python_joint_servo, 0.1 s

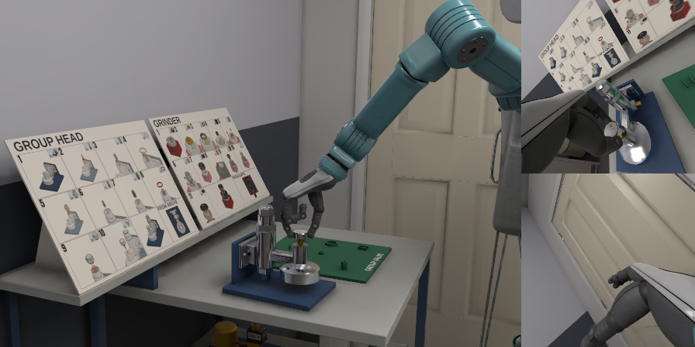R joints -45 14 57 144 61 -8 64, 311 -464 362, 94 33 -1, 32 -89 32, 96, tips 15 -12 123, 21 106 124, 4 106 125. L joints -1 113 -38 110 40 -30 99, 374 582 139, 0 0 -100, -77 -63 0, 15, tips 15 -25 124, 15 -67 125, 7 -44 64. Torso joints 340. Base. Camera -304 1555 485, 62 -76 -19, -78 -63 1
right.servo_j([-0.778, 0.246, 0.992, 2.507, 1.059, -0.148, 1.124])
right.gripper.move(0.096)
right.move_thumb(0.015, -0.012, 0.123)
right.move_index(0.021, 0.106, 0.124)
right.move_middle(0.004, 0.106, 0.125)
left.servo_j([-0.011, 1.966, -0.655, 1.916, 0.702, -0.528, 1.728])
left.gripper.move(0.015)
left.move_thumb(0.015, -0.025, 0.124)
left.move_index(0.015, -0.067, 0.125)
left.move_middle(0.007, -0.044, 0.064)
torso.move(0.340)
base.move(0.000, 0.000, 0.000)

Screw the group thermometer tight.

right.servo_j([-0.777, 0.247, 0.992, 2.506, 1.059, -0.149, 1.124])
left.servo_j([-0.076, 2.029, -0.733, 1.781, 0.580, -0.021, 1.484])
left.gripper.move(0.000)
left.move_thumb(0.016, -0.036, 0.122)
left.move_index(0.017, -0.056, 0.123)
left.move_middle(0.007, -0.045, 0.063)
